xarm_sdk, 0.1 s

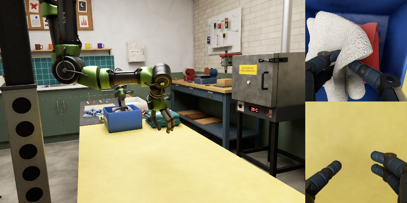R 390 -322 951, 24 -5 -97, 20 -98 10, 46, tips 0 -32 146, 12 31 147, -12 31 147. L 451 256 923, 16 14 -98, -20 -97 -17, 7, tips 0 -4 141, 12 -28 146, -12 -28 146. Base. Camera -110 -1109 1227, 49 86 -17, 86 -50 -4
right.set_servo_cartesian([389.6, -321.6, 950.6, 174.3, -12.8, 12.8])
right.set_gripper_position(313)
right.move_thumb(0.0, -32.2, 145.5)
right.move_index(11.5, 31.2, 146.6)
right.move_middle(-11.5, 31.4, 146.6)
left.set_servo_cartesian([450.6, 256.2, 922.8, -170.2, -7.2, -12.7])
left.set_gripper_position(48)
left.move_thumb(0.0, -3.9, 141.3)
left.move_index(11.5, -28.2, 146.4)
left.move_middle(-11.5, -27.8, 145.9)
base.move(0.0, 0.0, 0.0)

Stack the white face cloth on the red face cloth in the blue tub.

right.set_servo_cartesian([389.7, -321.3, 950.7, 174.3, -12.8, 12.8])
right.set_gripper_position(315)
right.move_thumb(0.0, -33.2, 145.4)
right.move_index(11.5, 31.7, 146.8)
right.move_middle(-11.5, 32.0, 146.5)
left.set_servo_cartesian([449.8, 252.8, 922.2, -171.8, -7.2, -13.0])
left.set_gripper_position(0)
left.move_thumb(0.0, -20.4, 130.2)
left.move_index(11.5, -6.9, 139.9)
left.move_middle(-11.5, -11.0, 141.5)
